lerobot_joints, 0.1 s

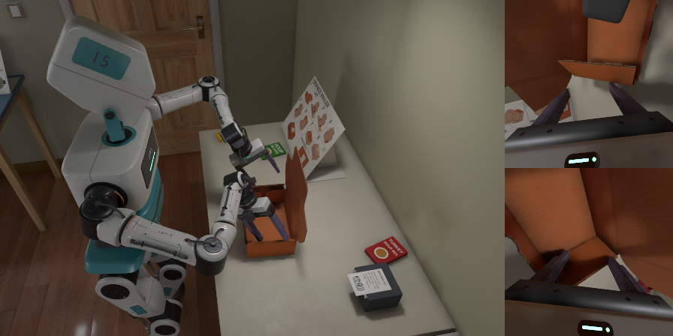R joints 77 20 -92 101 48 -95 16, 520 -86 69, 46 -21 -86, 78 -36 50, 98. L joints 87 38 -91 114 60 -89 0, 508 157 133, 44 10 -89, -87 -21 -45, 97. Torso joints 377. Base. Camera 446 -921 1156, 1 74 -67, 100 -3 -2
{"right_j1.pos": 77.3, "right_j2.pos": 19.7, "right_j3.pos": -91.8, "right_j4.pos": 100.7, "right_j5.pos": 48.2, "right_j6.pos": -94.7, "right_j7.pos": 16.3, "right_grip.pos": 77, "left_j1.pos": 87.4, "left_j2.pos": 38.2, "left_j3.pos": -90.7, "left_j4.pos": 114.4, "left_j5.pos": 60.4, "left_j6.pos": -88.6, "left_j7.pos": 0.3, "left_grip.pos": 76, "t1.pos": 377.0, "forward.pos": 0.0, "left.pos": 0.0, "turn_left.pos": 0.0}

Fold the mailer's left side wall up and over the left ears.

{"right_j1.pos": 76.4, "right_j2.pos": 20.4, "right_j3.pos": -91.4, "right_j4.pos": 98.9, "right_j5.pos": 50.4, "right_j6.pos": -92.7, "right_j7.pos": 14.1, "right_grip.pos": 76, "left_j1.pos": 86.8, "left_j2.pos": 31.5, "left_j3.pos": -90.5, "left_j4.pos": 110.3, "left_j5.pos": 60.0, "left_j6.pos": -92.0, "left_j7.pos": 6.6, "left_grip.pos": 76, "t1.pos": 376.2, "forward.pos": 0.0, "left.pos": 0.0, "turn_left.pos": 0.0}
